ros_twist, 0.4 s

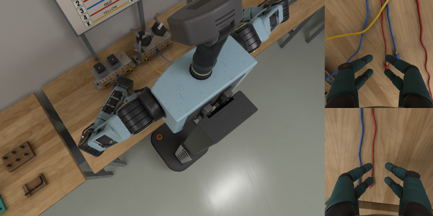R 321 -375 66, 0 0 -100, 98 19 0, 26, tips 18 -21 131, 19 21 131, -19 21 131, -19 -21 131. L 310 176 67, 1 0 -100, -90 44 -1, 25, tips 19 21 131, 19 -21 131, -19 -21 131, -19 21 131. Base. Camera -114 265 1147, 25 -18 -95, -60 -80 -1

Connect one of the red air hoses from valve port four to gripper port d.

right_twist: {linear: {x: -0.032, y: -0.077, z: -0.044}, angular: {x: 0.00, y: 0.00, z: -0.33}}
right_gripper: {position: 0.026}
right_thumb: {thumb_x: 0.000, thumb_y: 0.000, thumb_z: 0.000}
right_index: {index_x: 0.000, index_y: 0.000, index_z: 0.000}
right_middle: {middle_x: 0.000, middle_y: 0.000, middle_z: 0.000}
right_ring: {ring_x: 0.000, ring_y: 0.000, ring_z: 0.000}
left_twist: {linear: {x: -0.036, y: 0.025, z: -0.046}, angular: {x: 0.00, y: 0.00, z: 0.26}}
left_gripper: {position: 0.025}
left_thumb: {thumb_x: 0.000, thumb_y: 0.000, thumb_z: 0.000}
left_index: {index_x: 0.000, index_y: 0.000, index_z: 0.000}
left_middle: {middle_x: 0.000, middle_y: 0.000, middle_z: 0.000}
left_ring: {ring_x: 0.000, ring_y: 0.000, ring_z: 0.000}
cmd_vel: {linear: {x: 0.000, y: 0.000}, angular: {z: 0.000}}
